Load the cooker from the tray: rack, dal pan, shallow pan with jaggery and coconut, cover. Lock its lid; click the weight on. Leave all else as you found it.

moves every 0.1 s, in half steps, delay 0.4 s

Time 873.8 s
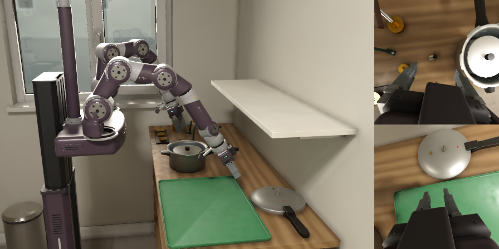C517 R557657586555583505510499400036e479559578 L492648716537593493481500402094e439538695

R584506502500500477500
R561504502500500481500
R536502500
R515504499500500494500
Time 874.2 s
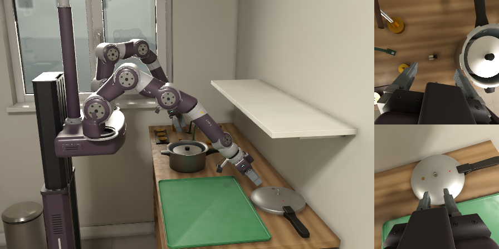C517 R578661582569572504506500400036e485577576 L493648716537593493481500402094e439538695

R502506501
hold
hold
hold
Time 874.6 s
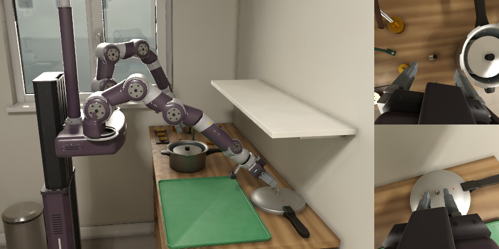C517 R590662582576565504506500400036e487587576 L492648716537593493481500402094e439538695

hold
hold
R497498501
hold
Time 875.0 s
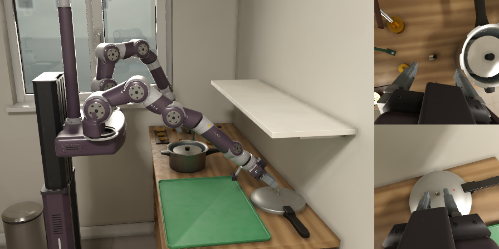C517 R590663583577564504506500400036e487588576 L492648716537593493481500402094e439538695

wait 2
R508510501
R521522501
R523524502
R519520500
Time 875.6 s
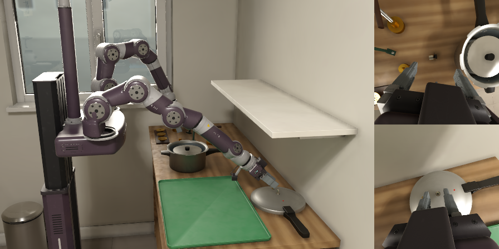C517 R590663583577564504506500400036e487588576 L492648716537593493481500402094e439538695

R516516501
R513512500
R506506500
hold
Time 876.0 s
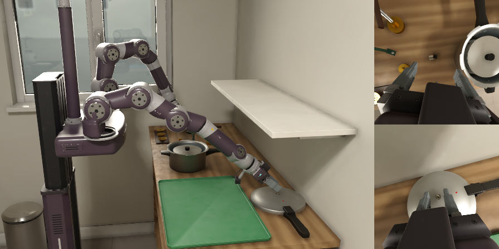C517 R594668583576564504506500400036e490592577 L493648716537593493481500402094e439538695

hold
R496496499500500500464
hold
hold
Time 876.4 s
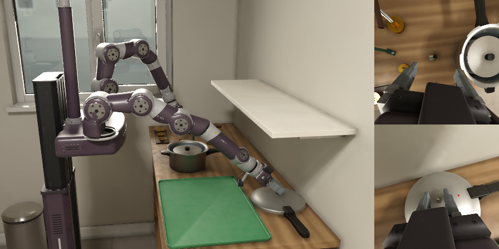C517 R597670583577564504506500400036e494595577 L492648716537593493481500402094e439538695

hold
R498494499
R496480501
R494462500
